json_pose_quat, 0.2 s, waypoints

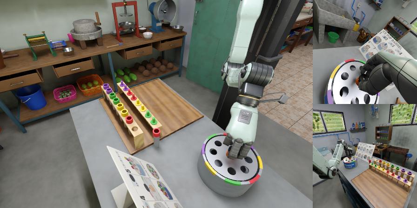R 451 424 162, -1 0 -100, 79 61 -1, 26, tips 19 34 148, 31 77 150, 8 80 150, -13 51 68. Camera 840 594 648, -32 -69 -65, -90 43 0
{"arm": {"position": [0.451, 0.424, 0.162], "rotation": [0.004, -0.441, -0.898, 0.002], "gripper": 0.026, "thumb": [0.019, 0.034, 0.148], "index": [0.031, 0.077, 0.150], "middle": [0.008, 0.080, 0.150], "ring": [-0.013, 0.051, 0.068]}}

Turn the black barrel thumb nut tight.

{"arm": {"position": [0.452, 0.424, 0.162], "rotation": [0.000, -0.580, -0.815, 0.001], "gripper": 0.011, "thumb": [0.022, 0.059, 0.141], "index": [0.029, 0.066, 0.146], "middle": [0.007, 0.069, 0.145], "ring": [-0.013, 0.052, 0.067]}}
